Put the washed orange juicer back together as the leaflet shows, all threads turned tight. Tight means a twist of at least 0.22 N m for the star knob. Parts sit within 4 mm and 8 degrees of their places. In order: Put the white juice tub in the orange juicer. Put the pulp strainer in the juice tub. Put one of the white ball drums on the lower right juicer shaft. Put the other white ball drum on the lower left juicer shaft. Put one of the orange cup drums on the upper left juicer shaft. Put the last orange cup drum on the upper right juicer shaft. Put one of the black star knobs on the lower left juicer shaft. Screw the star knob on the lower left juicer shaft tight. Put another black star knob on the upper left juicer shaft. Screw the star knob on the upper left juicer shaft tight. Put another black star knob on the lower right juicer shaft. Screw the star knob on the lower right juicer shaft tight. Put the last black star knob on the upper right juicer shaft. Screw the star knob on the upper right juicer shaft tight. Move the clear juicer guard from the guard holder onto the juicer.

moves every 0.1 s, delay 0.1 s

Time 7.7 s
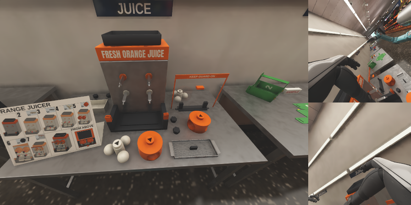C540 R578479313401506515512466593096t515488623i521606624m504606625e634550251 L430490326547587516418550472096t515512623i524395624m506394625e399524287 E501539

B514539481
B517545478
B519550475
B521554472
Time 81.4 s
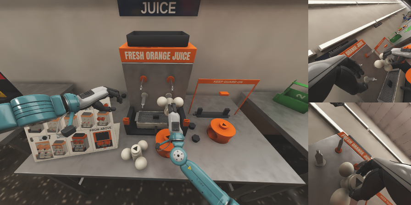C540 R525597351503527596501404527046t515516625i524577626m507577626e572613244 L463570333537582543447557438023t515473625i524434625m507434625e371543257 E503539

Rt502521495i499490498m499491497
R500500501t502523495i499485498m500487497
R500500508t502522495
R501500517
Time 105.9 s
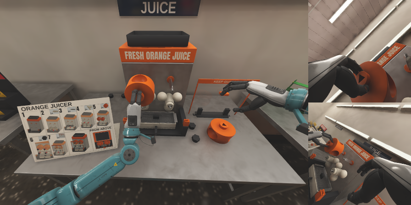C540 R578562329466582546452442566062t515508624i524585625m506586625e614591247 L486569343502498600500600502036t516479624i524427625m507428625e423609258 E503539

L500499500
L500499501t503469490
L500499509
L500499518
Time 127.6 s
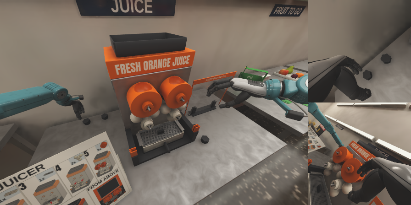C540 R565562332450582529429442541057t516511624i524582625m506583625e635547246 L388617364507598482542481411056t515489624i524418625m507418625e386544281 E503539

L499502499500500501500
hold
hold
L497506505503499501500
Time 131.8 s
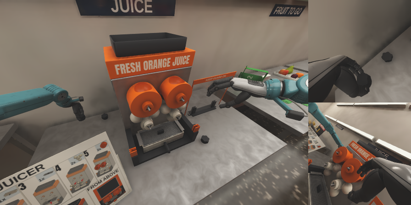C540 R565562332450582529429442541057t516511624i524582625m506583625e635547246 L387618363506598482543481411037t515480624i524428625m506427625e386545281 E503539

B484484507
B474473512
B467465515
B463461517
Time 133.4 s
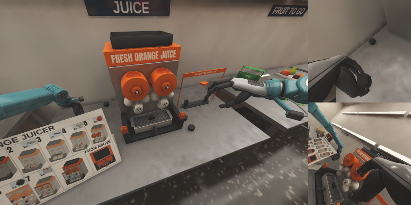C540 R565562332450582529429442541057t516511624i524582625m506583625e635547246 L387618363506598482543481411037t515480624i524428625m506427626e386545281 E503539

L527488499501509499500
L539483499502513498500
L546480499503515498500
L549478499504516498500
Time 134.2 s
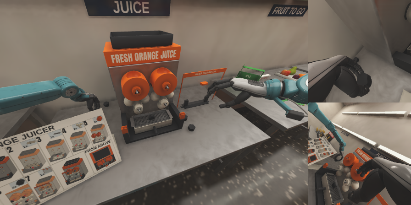C540 R565562332450582528429442541057t516511624i524582625m506583625e635547246 L419605362503599489509489401037t515480624i524428625m506427626e385539280 E503539

L548482489513512502500
L544485487515510502500
L539488485516509502500
L532492483516507501500e496504496
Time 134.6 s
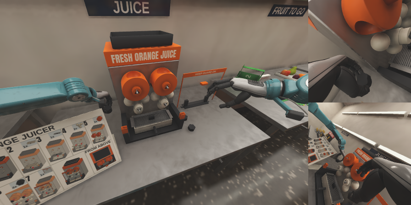C540 R565562332450582529429442541057t516511624i524582625m506583625e635547246 L439597358499600508491508401037t516480624i523428625m506428625e385538280 E503539

L526495482517506500500e496507495
L522498482518506500500e495512494
L519500482518505500500e496515495
L518502483518505500500
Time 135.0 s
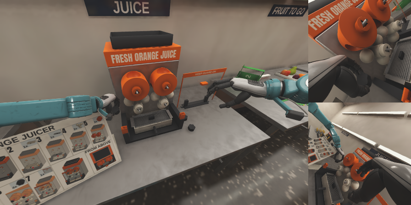C540 R565562332450582529429442541057t516511624i524582625m506583625e635547246 L451594351500594533481533407037t516480624i523428625m506428625e383542278 E503539

L518502485518505499500
L518503486518504499500
L519504487519503499500
L519504488519502499500
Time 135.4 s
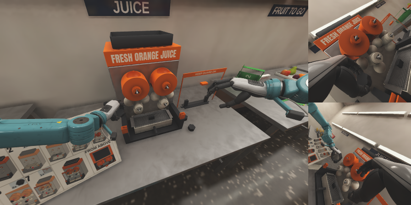C540 R565562332450582529429442541057t516511624i524582625m506583625e635547246 L459595345504582557476556421037t516480624i523428625m506428625e383550277 E503539

L519504489519502499500e513523508
L519504489519501499500
L520505490519499499500t500483497i499508499
L520505491519497500500
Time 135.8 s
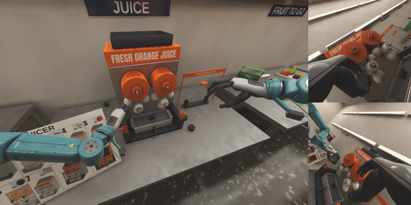C540 R565562332450582529429442541057t516511624i524582625m506583625e635547246 L468596341507563577476576440037t516480624i523428625m506428625e389561280 E503539

L520504491518496500500
L520504492518495500500e532528511
L520504493517493501500e536527511
L520503494516491501500e537529506
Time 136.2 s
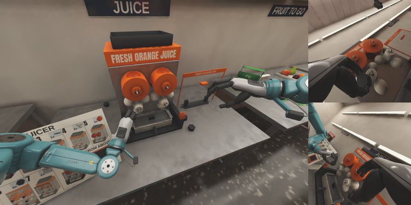C540 R565562332450582529429443541057t516511624i524582625m506583625e635547246 L476597338502540592479590461038t515481624i523428626m506428625e401574285 E503539

L520502495516490501500e536533498
L518502496515488501500e534535490
L516503499514488501500e534534487
L513503503513487501500e534528488
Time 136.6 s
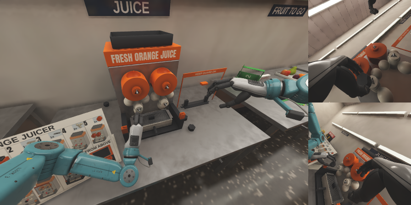C540 R565562332450582529429443541057t516511624i524582625m506583625e635547246 L484597336487517598482596481038t515481624i523428626m506428625e416587284 E503539

L511502507512488501500e533521490
L504501513508492500500t502481496e521513492
L498501518503497500500e507507494
L496500514t501482496e500504495
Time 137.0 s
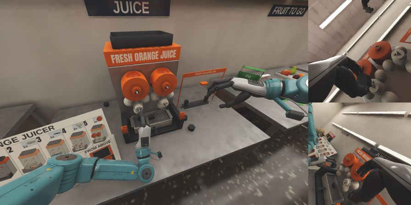C540 R565562332450582529429442541057t516511624i524582625m506583625e634547246 L487597339471501596484598494038t515480624i523428626m506428625e429597280 E503539

L498500506500500500500e499503496
Le500502498
hold
hold
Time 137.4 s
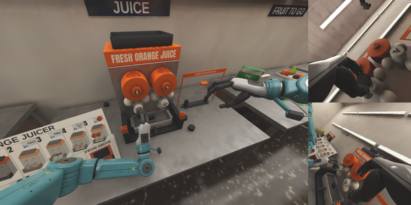C540 R565562332450582529429442541057t516511624i524582625m506583625e635547246 L486598342470500595484598495037t515480624i523428626m506428625e429598278 E503539

L499500502
L499500504
L499500506
L498500508
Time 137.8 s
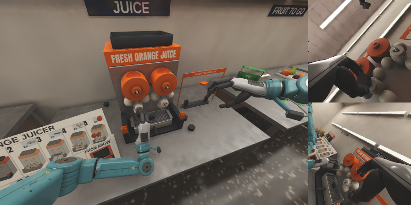C540 R565562332450582529429442541057t516511624i524582625m506583625e635547246 L486598343470500595484598495037t515480624i523428626m506428625e429598278 E503539

L498500508
L498500507
L498500505
L499500503
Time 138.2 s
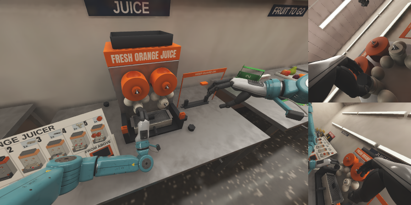C540 R565562332450582529429442541057t516511624i524582625m506583625e635547246 L485598347470500596484598495037t515480624i523428626m506428625e429598279 E503539

hold
Lt501480496i499509498
Lt502478495i499510498m500510497
Lt502475494i499511497m500511496
Lt502474493i499512497m500512496
L499500502
L499500504499501504500t502473493
L499500504493500522500
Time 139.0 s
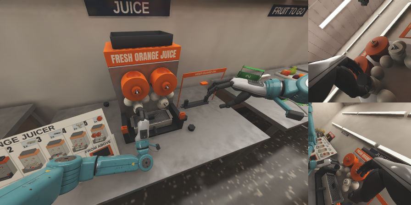C540 R565562332450582529429442541057t516511624i524582625m506583625e635547246 L485598347471500596483598495037t515480624i523429625m506428625e429597279 E503539

L499500504487500542500e462480508
L498500504484500552500e456472510
L498499503485500551500t502480495i499509498m500509497e462470509
L499499503490501533500t500493499i500503499m500503499
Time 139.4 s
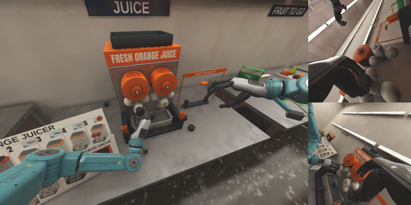C540 R565562332450582529429442541057t516511624i524582625m506583625e635547246 L485598347470500596432570479037t515480624i523429625m506428625e416590282 E503539

Lt499500500i500499500m500499500
Lt499501500m500498500
Lt499501500i500498500m500498500
Lt500501500i500497500m500497500
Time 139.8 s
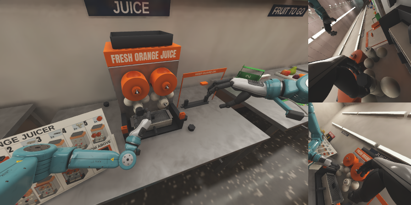C540 R565562332450582529429442541057t516511624i524582625m506583625e635547246 L485597348471500596419554475041t515483625i523428625m507427625e411585283 E503539

Lt500504500i500494500m500494500
Lt500508499i500491500m500491500
Lt500506500
Li500495500
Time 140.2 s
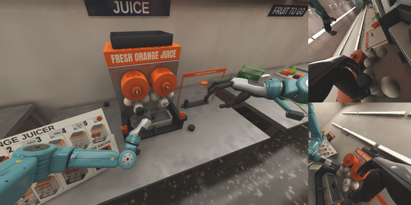C540 R565562332450582529429442541057t516511624i524582625m506583625e635547246 L485597348471500596419554476053t515488624i524420625m507420625e411585283 E503539

hold
Lm500499501
Lt500499500
L504497503
L507492505
L504485503501500499500
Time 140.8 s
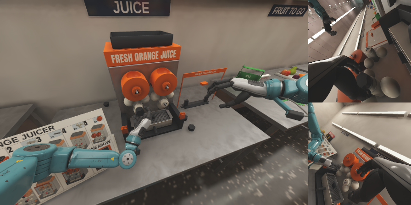C540 R565562332450582529429442541057t516511624i524582625m506583625e635547246 L486597348471500596419554476058t515490624i524417625m507416626e411585283 E503539

L500480500501500497500
L504479501501500497500
L510481503502500497500t500495500
L517487504502500496500t501493500
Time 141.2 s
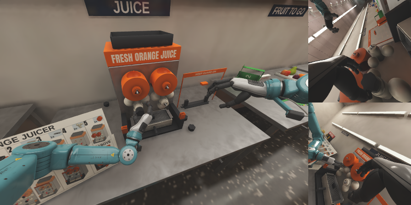C540 R565562332450582529429442541057t516511624i524582625m506583625e635547246 L487590349471500596421556476062t514494624i524417625m507416626e412584285 E503539

L520495505501500496500e520502508
L520504505501500496500t505493500
L517513505501500496500t508495500
L510520504500501496500t509500501
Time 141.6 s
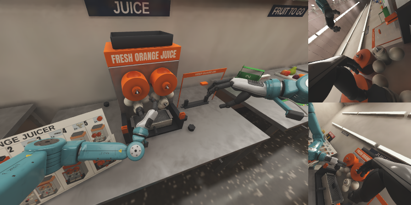C540 R565562332450582529429442541057t516511624i524582625m506583625e635547246 L494586351470499596424561477054t509486624i524417625m507416626e418585288 E503539

L502523502500500496500t509505501
L492522499501500496500t507509501
L485517497501500496500t503512501
L479510496501500496500t499513501
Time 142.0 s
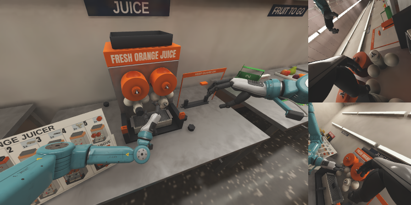C540 R565562332450582529429442541057t516511624i524582625m506583625e634547246 L496594352471500596427565478049t520480624i524417625m507416626e423589286 E503539

L477502495502500496500t496511500
L479494494502500497500t494508500e482494497
L483486495501500497500t493504499
L491481497501500497500t492500500
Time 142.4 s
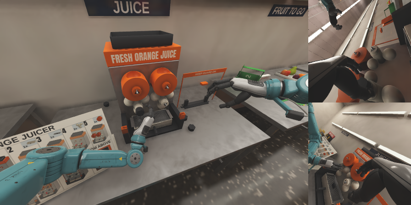C540 R565562332450582529429442541057t516511624i524582625m506583625e635547246 L488596349471500596431570479062t522494625i524417625m507416626e416589283 E503539

L498479499501499497500t492497500
L506480502501499496500t494494500
L513484504501500496500t496492500
L518492505502501497500t499491500
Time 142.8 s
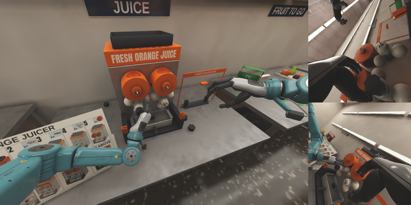C540 R565562332450582529429442541057t516511624i524582625m506583625e635547246 L486587349470500596435573480066t512498624i524417625m507416626e414587284 E503539

L520500505501500497500t503491500
L518509505501500496500t507493500e521505505
L514517504501500496500t509497501
L506522503501500496500t510503501
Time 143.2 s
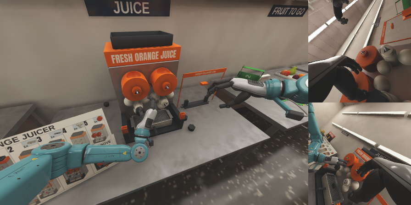C540 R565562332450582529429442541057t516511624i524582625m506583625e635547246 L493585351470499596439577482052t508484623i524417625m507416626e422588287 E503539

L497524501500500496500t509507501
L488522499500500496500t506511501
L482516496501500497500t501513501
L478507495501500497500t496513501
